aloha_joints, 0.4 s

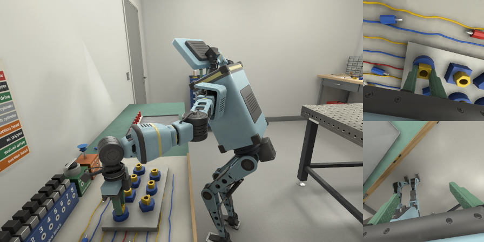R joints 160 66 -85 123 -48 115 -113, 307 -303 331, 0 0 -100, 0 -100 0, 110. L joints 123 112 -95 56 -92 89 -29, 111 844 54, 0 0 -100, 46 -89 0, 25. Torso joints 398. Base. Camera -337 1185 528, 48 -81 -33, -87 -49 -4
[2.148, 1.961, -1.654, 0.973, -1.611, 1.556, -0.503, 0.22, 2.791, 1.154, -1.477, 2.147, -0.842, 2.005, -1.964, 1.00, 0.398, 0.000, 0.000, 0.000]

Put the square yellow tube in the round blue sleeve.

[2.149, 1.964, -1.659, 0.977, -1.608, 1.551, -0.501, 0.32, 2.791, 1.154, -1.476, 2.147, -0.842, 2.006, -1.964, 1.00, 0.398, 0.000, 0.000, 0.000]
